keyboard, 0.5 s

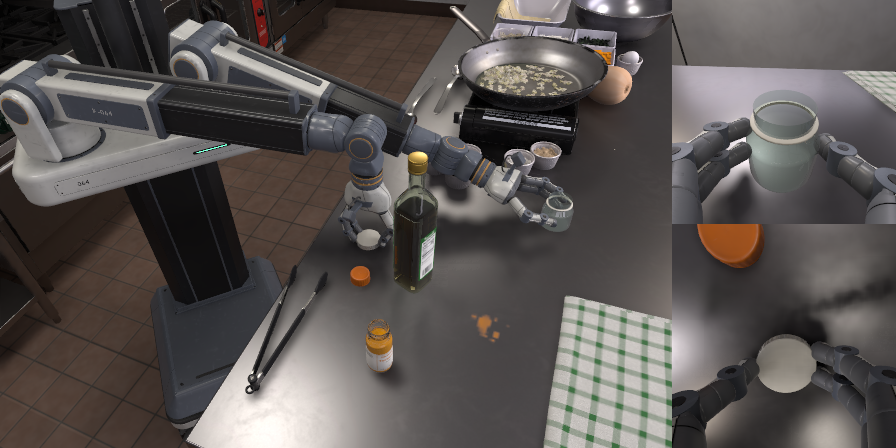R 14 747 764, 0 100 1, -88 -1 48, 41, tips 0 -29 145, 12 30 146, -12 30 146. L 398 731 795, 82 28 -49, -51 -1 -86, 52, tips 0 34 145, 12 -34 146, -12 -35 146. Camera 1664, -5 68 73, 100 7 0

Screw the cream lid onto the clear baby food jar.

R> d10 r51 w46 q4 x15 L> a44 r12 s27 e13 x15
